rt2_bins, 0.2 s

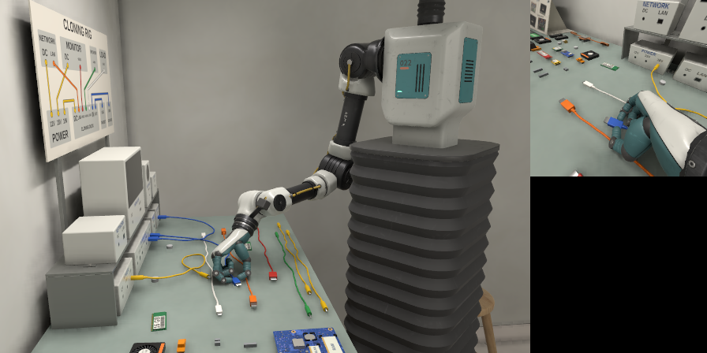R 454 -243 -3, 19 48 -86, 93 -36 0, 4, tips 18 32 107, 18 58 109, 7 43 69, -10 41 61, -21 40 55. Base. Camera 1097 470 470, -71 -67 -21, -69 73 0

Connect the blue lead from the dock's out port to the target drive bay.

0 128 128 128 128 128 128 255 128 128 128 128 128 128 128 128 126 128 129 126 127 128 127 128 128 128
